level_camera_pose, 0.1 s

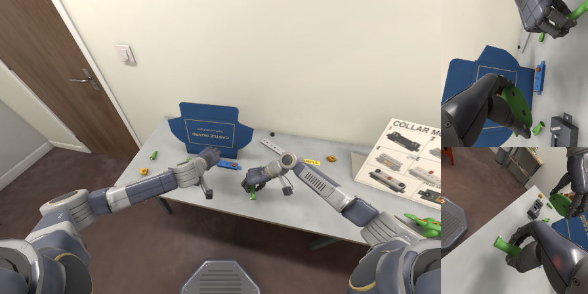R 146 674 332, 0 100 1, -100 0 3, 21, tips 16 27 124, 24 63 125, 6 64 125, -10 43 56, -22 42 51. L -56 584 417, -24 83 51, -80 12 -58, 96, tips 15 13 123, 21 -101 126, 4 -97 127, -13 -98 123, -28 -97 106. Base. Head 0 49. Camera 1528, 0 75 66, 100 0 0
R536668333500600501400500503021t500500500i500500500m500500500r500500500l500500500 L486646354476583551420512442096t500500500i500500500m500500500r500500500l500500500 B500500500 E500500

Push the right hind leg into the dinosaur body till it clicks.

R534668333500600501401500489007t500512497i499493498m500494498l501499500 L477640349477588542429515431082t499470505i498512503m501511500r501505501 E501500
